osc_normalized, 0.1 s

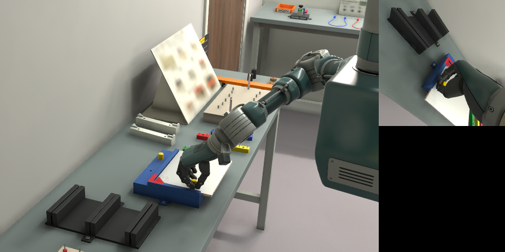R 472 -118 59, 5 -17 -98, 95 32 0, 4, tips 16 39 124, 21 51 124, 4 64 127, -13 52 122, -27 54 109. Base. Camera -92 982 815, 43 -80 -43, -87 -49 4

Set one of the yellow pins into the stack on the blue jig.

[0.000, 0.000, 0.000, 0.000, 0.000, 0.000, 0.84, -0.001, -0.007, 0.000, 0.001, 0.008, 0.000, 0.000, 0.000, 0.000, 0.000, 0.000, 0.000, 0.000, 0.000, 0.000, 0.000, 0.000, 0.000]
